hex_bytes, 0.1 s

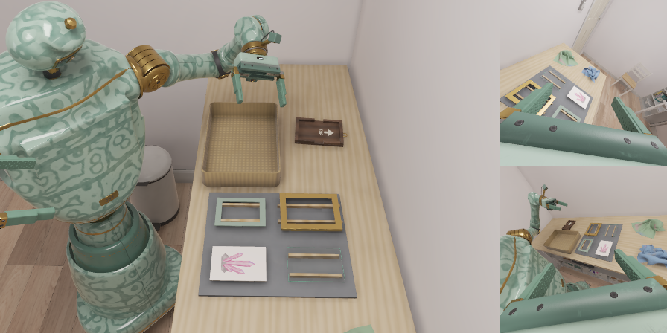R -369 552 485, 70 51 51, 51 13 -85, 110. L 29 658 873, 12 44 -89, -91 -30 -27, 110. Base. Camera 1028, 0 72 70, 100 0 0

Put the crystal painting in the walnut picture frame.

8008008008008008000007E07EC8327F87F07A0000800800800
